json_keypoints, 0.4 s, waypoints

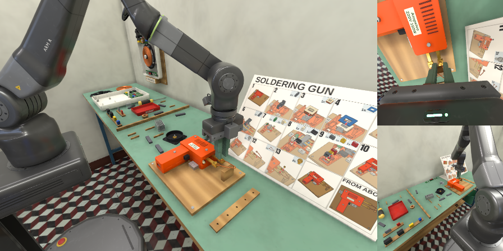R 505 -382 77, 0 0 -100, 99 -15 0, 14. Base. Camera 179 -667 402, 52 72 -47, 79 -61 -5
{"arm": {"points": [504.6, -382.1, 197.3, 488.4, -379.3, 77.2, 521.8, -384.2, 77.4]}, "base": [0.0, 0.0, 0.000]}

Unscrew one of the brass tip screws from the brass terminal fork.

{"arm": {"points": [499.1, -381.2, 199.2, 490.5, -366.8, 79.2, 508.7, -395.4, 79.3]}, "base": [0.0, 0.1, 0.000]}
